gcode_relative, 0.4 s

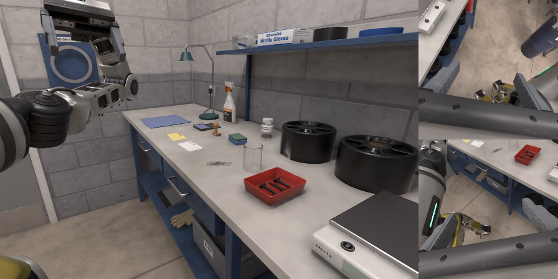R 288 -48 1266, -11 81 -58, 99 13 -1, 110. L 174 241 1311, 54 -50 -68, -61 -79 10, 92. Camera 480 -103 1287, -25 91 -33, 96 26 -2

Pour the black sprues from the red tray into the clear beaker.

T2 G91 G1 X69.4 Y42.8 Z-35.9 A2.7 B4.4 C11.5 S73.8
